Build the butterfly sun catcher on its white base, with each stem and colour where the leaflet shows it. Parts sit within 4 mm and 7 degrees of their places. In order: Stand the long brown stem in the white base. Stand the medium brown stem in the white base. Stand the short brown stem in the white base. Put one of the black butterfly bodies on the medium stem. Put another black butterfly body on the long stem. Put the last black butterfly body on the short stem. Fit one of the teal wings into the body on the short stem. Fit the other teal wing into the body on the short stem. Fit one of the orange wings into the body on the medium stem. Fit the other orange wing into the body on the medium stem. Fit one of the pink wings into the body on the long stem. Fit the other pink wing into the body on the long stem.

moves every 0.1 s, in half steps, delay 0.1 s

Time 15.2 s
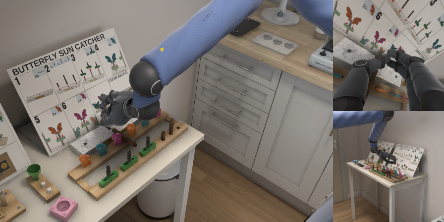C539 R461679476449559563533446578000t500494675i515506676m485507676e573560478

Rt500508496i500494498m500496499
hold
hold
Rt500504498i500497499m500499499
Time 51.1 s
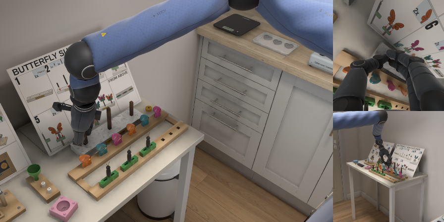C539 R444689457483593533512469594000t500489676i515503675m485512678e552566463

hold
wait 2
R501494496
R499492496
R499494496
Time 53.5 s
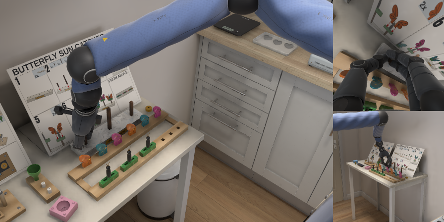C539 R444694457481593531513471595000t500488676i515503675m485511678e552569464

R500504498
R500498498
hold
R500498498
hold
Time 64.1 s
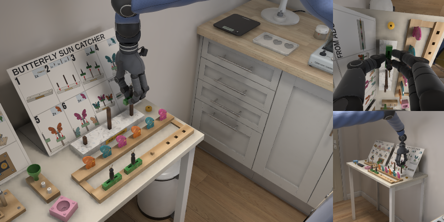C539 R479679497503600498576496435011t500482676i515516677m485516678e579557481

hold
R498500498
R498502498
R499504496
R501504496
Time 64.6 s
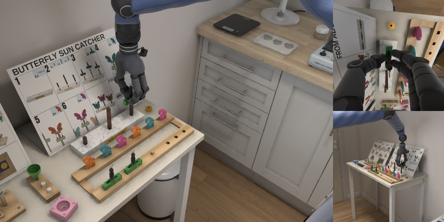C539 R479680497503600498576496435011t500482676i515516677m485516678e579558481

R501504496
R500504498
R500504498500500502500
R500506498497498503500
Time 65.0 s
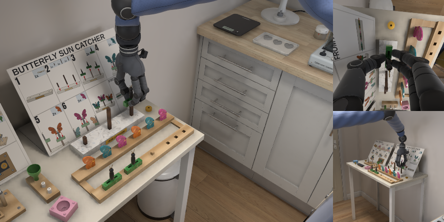C539 R479682497502600497576496435011t500482676i515516677m485516678e579559482

R500506498
R500506498500500502500
R500506498500502502500
R501504496
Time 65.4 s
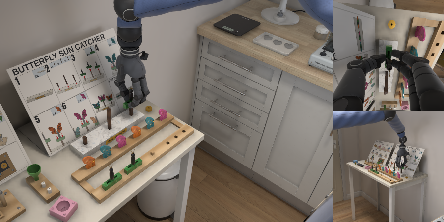C539 R479684498501600496576497435011t500482676i515516677m485516678e581561483

R500498498
hold
R498498498
hold
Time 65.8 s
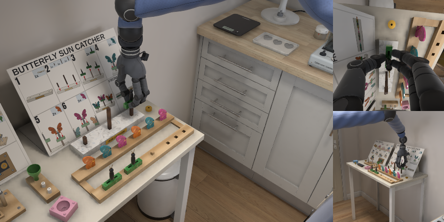C539 R479684498501600496576497435011t500482676i515516677m485516678e581561483

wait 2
Ri500493498
R501496496t500505498i500497499m500496498
Rt500499500i500501500m500501500
Rt500498500i500501500m500502500
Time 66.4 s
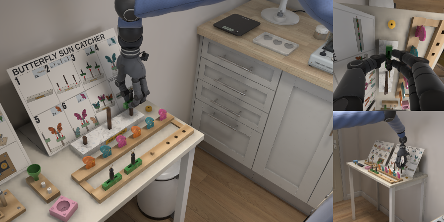C539 R479683497501600496576497435012t500482676i515517678m485516678e581561483

R498494498t500497500i500502500m500503500
R498484498t500497500i500504500m500503500
R499472496t500493500i500507500m500507500
R499446496
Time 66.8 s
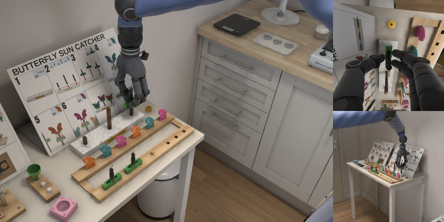C539 R479682498500600496576497435019t500478676i515520678m485520678e581559483

R499422494500500498500m500505500
R499404485i500502500e494432478
R501400476500502498500e496418472
R503404458e501430478
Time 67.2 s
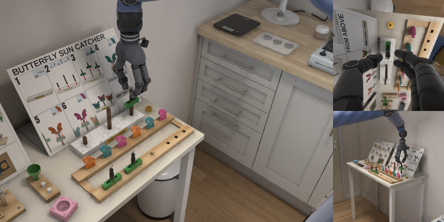C539 R479665496501600496576497435029t500473676i515525678m485525678e583545480

R505418440e506444483
R508448422500500498500e501444478
R510476406500502498500e498458481
R509502398e497488493
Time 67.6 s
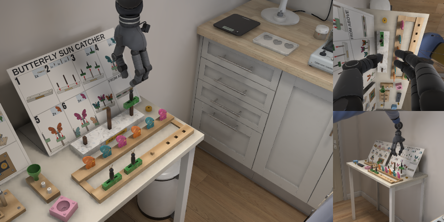C539 R481651482501600497575497434030t500473676i515525678m485526678e585532476

R511520398e494510501
R511534400498500498500
R511538402
R508542404
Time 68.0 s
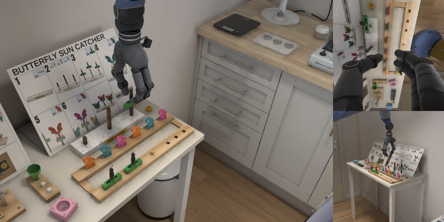C539 R483656461502600498574497433030t500473676i515525678m485526678e583534476

R510546406
R508554412
R508562422500502500500e468540497
R506566442e470542498
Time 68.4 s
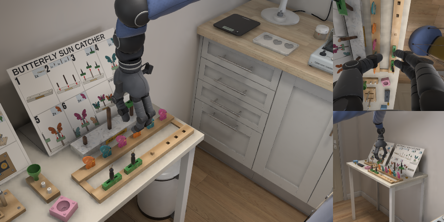C539 R485667442502600498574497433030t500473676i515525678m485526678e578541475

R504562460e475544501
R503550476498500500500
R502532490
R501514496
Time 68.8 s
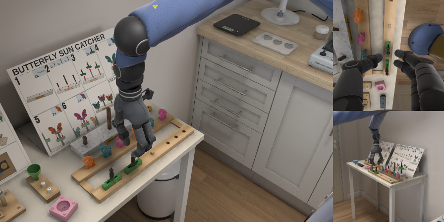C539 R486679435503600497574496432030t500473676i515525678m485526678e574548476

hold
hold
R498498498
hold
hold
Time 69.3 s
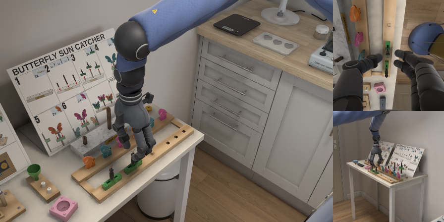C539 R486680435503600497574496432030t500473676i515525678m485526678e574549476

R500510498
R500524498502500498500
R502538500
R500546500
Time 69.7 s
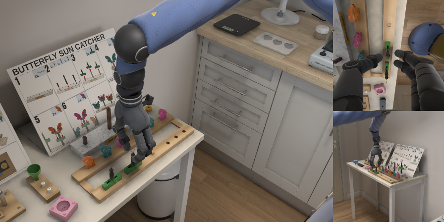C539 R486684435504600498574496432030t500473676i515525678m485526678e573552476

R500548498
R501544496t500504500i500496500m500496500
R500534498t500505500m500495500
R501526496i500496500m500495500
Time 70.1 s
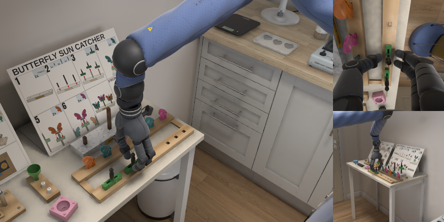C539 R486694436504600498574496432026t500475676i515524678m485524678e571559477

R499514496t500505500i500496500m500495500e496508499
Rt500504500i500496500m500495500
Rt500505500i500496500m500495500
Rt500505500i500496500m500495500
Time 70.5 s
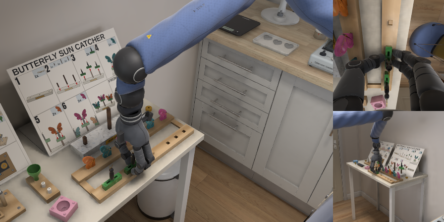C539 R486697436504600498574496432015t500481676i515519678m485518678e570559476

Rt500499500i500495500m500499500
Rt500502499i500498499m500497499
Rt500507497i500496498m500494498
Rt500513495i500494497m500492496
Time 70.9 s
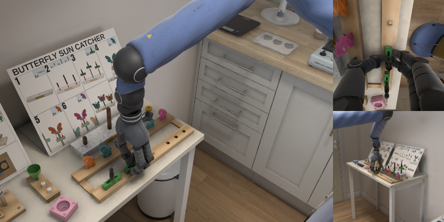C539 R486697436503600498574496432013t500481677i515517678m485516678e570559476

R500498498i500493497m500491496
Ri500492497
R500496498m500491497
R498484498502500500500
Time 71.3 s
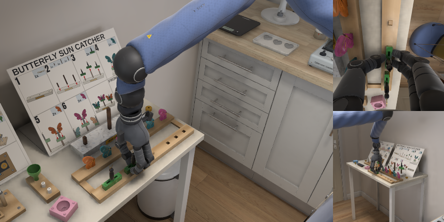C539 R486697436504600498574496432011t500483676i515517678m485516678e570559476

R498472500
R492458509
R485450523
R471444549500498500500
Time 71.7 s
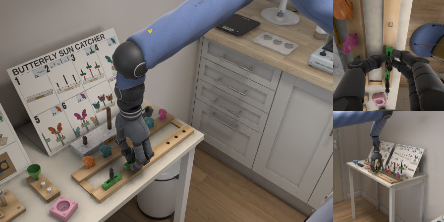C539 R485691437503600499574497432011t500483676i515517678m485516678e572554476

R458444571
R452448582e494474489
R449452585e485476483
R449454585500498500500
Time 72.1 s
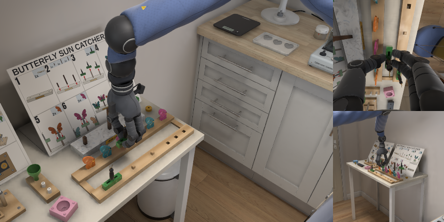C539 R476680453503600498574496433011t500483676i515517678m485516678e571548474

R450454583
R454458582
R456464574
R468480555502498500500
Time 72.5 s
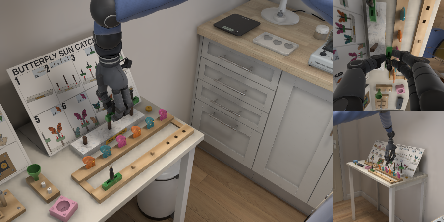C539 R466671472503600497575496434011t500483676i515517678m485516678e566546469

R481494533
R491502512
hold
hold
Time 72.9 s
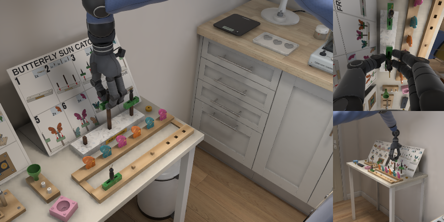C539 R462670478504600497575496434011t500483676i515517678m485516678e563547468

R501496496
R500498498502500502500
R498500498
R501504496
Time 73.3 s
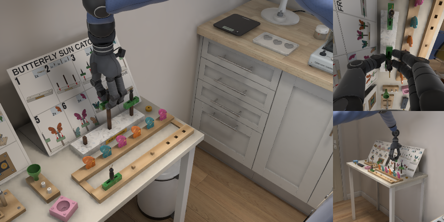C539 R463670478502600498575497434011t500483676i515517678m485516678e564547469

R499506494502498500500
R499506496
R499502496502500502500
hold
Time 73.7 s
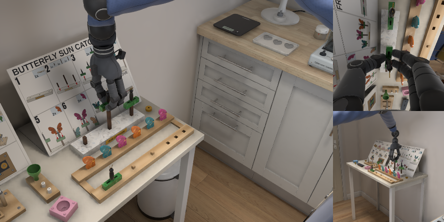C539 R462672478502600499576498435011t500483676i515517678m485516678e565548469

hold
hold
hold
R501500496
R501502496
